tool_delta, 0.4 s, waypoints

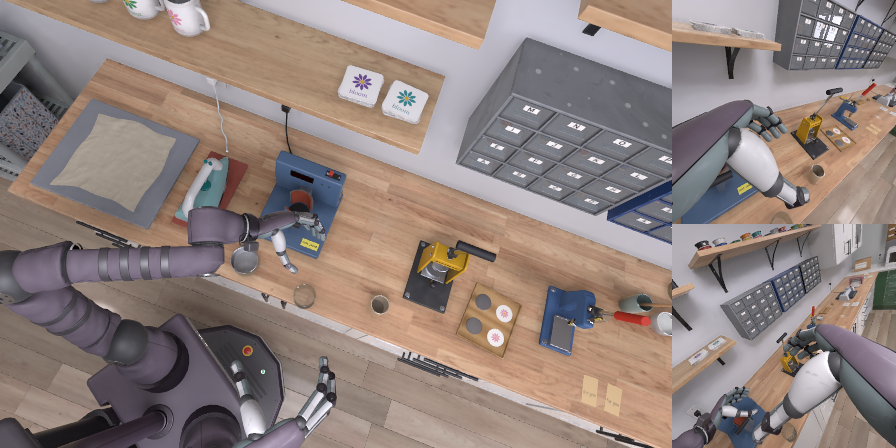R -30 646 -11, 0 57 82, 100 -1 1, 114, tips 15 -24 137, 21 109 141, 4 109 141, -13 110 136, -28 111 118. L 11 905 244, 59 69 -41, -61 4 -79, 88, tips 15 9 140, 21 -94 141, 4 -94 141, -12 -94 136, -27 -97 121. Camera 1302, 8 94 33, 100 -9 0

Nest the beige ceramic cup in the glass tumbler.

R500501500 L480450654489496506500t500500500i500500500m500500500r500500500l500500500
